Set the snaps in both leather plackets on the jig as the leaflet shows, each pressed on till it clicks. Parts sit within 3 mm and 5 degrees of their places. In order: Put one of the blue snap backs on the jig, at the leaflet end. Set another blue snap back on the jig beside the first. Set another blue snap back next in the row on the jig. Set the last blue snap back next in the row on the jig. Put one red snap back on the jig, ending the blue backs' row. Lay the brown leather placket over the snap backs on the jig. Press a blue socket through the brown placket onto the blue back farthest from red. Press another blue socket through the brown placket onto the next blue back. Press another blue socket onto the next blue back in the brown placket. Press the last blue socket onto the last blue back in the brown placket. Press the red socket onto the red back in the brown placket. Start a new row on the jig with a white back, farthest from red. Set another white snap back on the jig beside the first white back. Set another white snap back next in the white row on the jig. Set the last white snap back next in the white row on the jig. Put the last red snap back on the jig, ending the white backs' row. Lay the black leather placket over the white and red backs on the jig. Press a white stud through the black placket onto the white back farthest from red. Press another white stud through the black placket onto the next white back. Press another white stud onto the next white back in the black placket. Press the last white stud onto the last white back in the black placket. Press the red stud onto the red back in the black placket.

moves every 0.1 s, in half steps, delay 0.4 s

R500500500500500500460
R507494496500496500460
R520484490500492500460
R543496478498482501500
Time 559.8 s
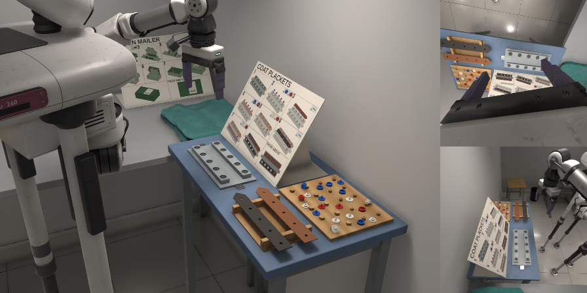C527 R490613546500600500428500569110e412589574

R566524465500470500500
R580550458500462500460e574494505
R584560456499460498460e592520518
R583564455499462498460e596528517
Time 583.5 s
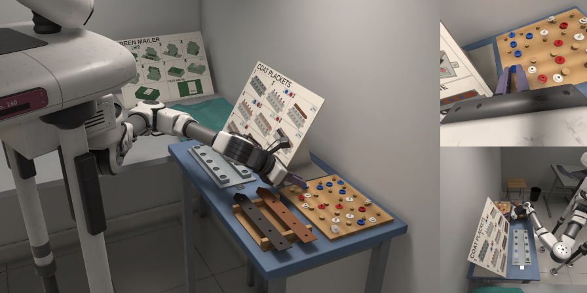C527 R560678537578557526531500405013e447646583

hold
R500500500500500500487
hold
hold
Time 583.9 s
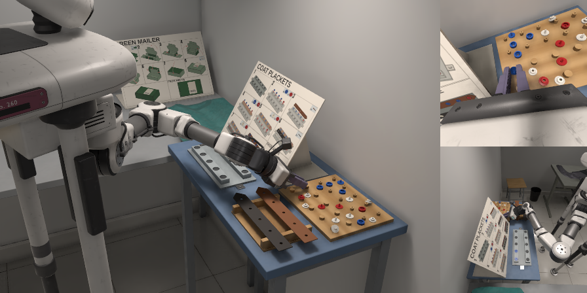C527 R561679537578557526531500405013e448646582

hold
hold
hold
R500488500
R498476497
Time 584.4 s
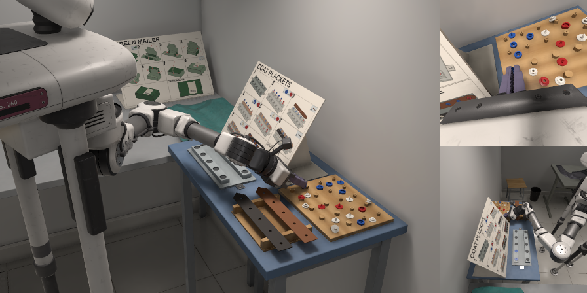C527 R561679537578557526531500405003e448646582

R485460491500502507500
R467454485501504513500
R441464478503508527500
R419482478504512536500
R411496498504516543500
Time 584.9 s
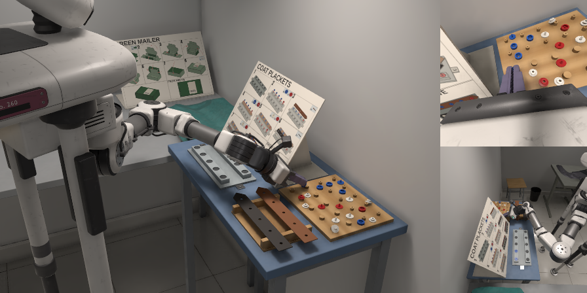C527 R561676537578558526531500405003e448644583

R414500529502518544500
R425500557501518542500
R433500573500518540500
R441500583499518539500
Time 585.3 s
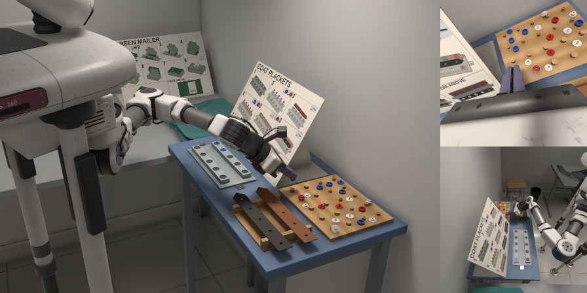C527 R548670533567571522524507403003e444632584

R443500586498520537500
R445500585496520535500
R443500586496520535500
R445500585495520537500
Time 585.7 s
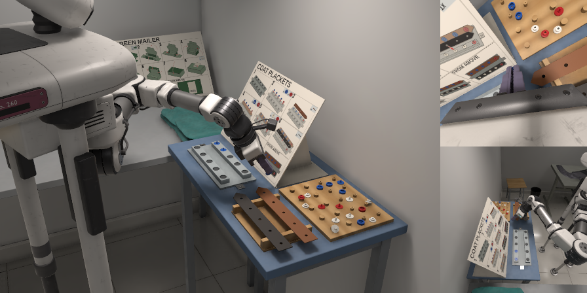C527 R533670544547587515509513401003e430624585

R446500586494520535500
R447506584494520535500
R449514580494518532500
R464526556495514522500
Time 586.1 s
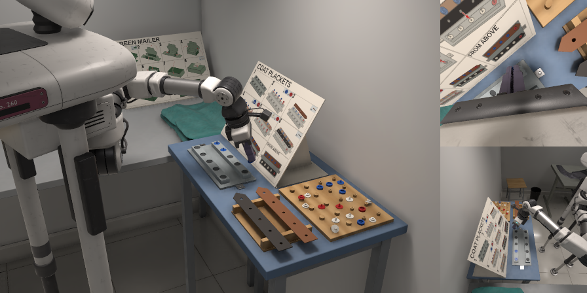C527 R522670561525596508492510401003e421620585

R481532529496508512500
R492526510
R497514502
R500506500
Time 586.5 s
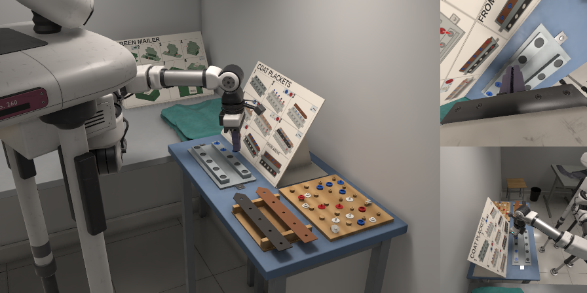C527 R512671577503600501478502402003e420619584

hold
R502502499
hold
hold
